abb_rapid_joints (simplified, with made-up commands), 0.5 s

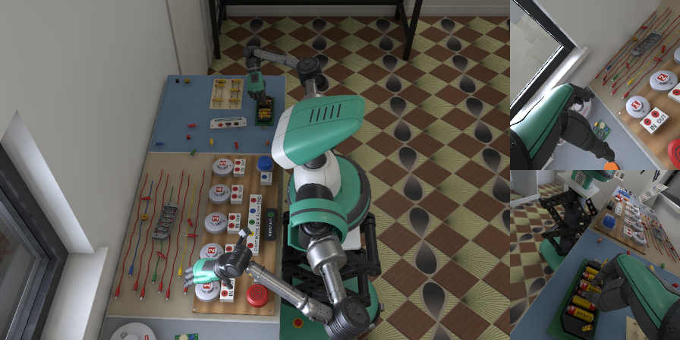R joints 65 95 -71 61 127 -112 -118, 248 -608 53, -24 6 -97, 1 100 6, 2, tips 15 36 124, 16 59 125, 7 45 63, -10 43 56, -22 42 50. L joints 101 110 -61 128 105 -78 7, 359 375 245, 0 0 -100, -97 26 0, 96, tips 15 12 123, 21 -106 124, 4 -106 125, -13 -107 122, -28 -104 102. Torso joints 219. Base. Camera 144 1052 1563, 6 -64 -77, -100 -6 -4
T_ROB_R: MoveAbsJ [64.9,95.4,-70.8,60.7,127.3,-111.7,-117.7], v10, fine, tool0;
T_ROB_R: g_MoveTo 1.5;
T_ROB_R: Set_thumb [14.8,35.7,124.3];
T_ROB_R: Set_index [15.7,59.2,125.2];
T_ROB_R: Set_middle [6.7,45.3,63.1];
T_ROB_R: Set_ring [-9.9,43.1,55.6];
T_ROB_R: Set_little [-21.8,42.0,50.5];
T_ROB_L: MoveAbsJ [100.9,109.8,-60.5,128.4,105.2,-77.8,7.3], v10, fine, tool0;
T_ROB_L: g_MoveTo 96.0;
T_ROB_L: Set_thumb [15.1,12.0,123.1];
T_ROB_L: Set_index [21.1,-105.7,124.2];
T_ROB_L: Set_middle [4.0,-106.2,125.3];
T_ROB_L: Set_ring [-12.5,-106.9,121.5];
T_ROB_L: Set_little [-28.1,-104.4,102.2];
Set_torso [218.7];
Set_base [0.0,0.0,0.0];

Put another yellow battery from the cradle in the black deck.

T_ROB_R: MoveAbsJ [63.6,95.5,-72.4,61.2,128.5,-108.8,-118.0], v30, fine, tool0;
T_ROB_R: g_MoveTo 0.0;
T_ROB_R: Set_thumb [16.1,49.8,119.2];
T_ROB_R: Set_index [17.5,46.1,120.6];
T_ROB_R: Set_middle [6.6,45.3,63.0];
T_ROB_R: Set_ring [-10.1,43.3,55.5];
T_ROB_R: Set_little [-21.4,42.0,50.5];
Set_base [-0.1,0.1,0.0];
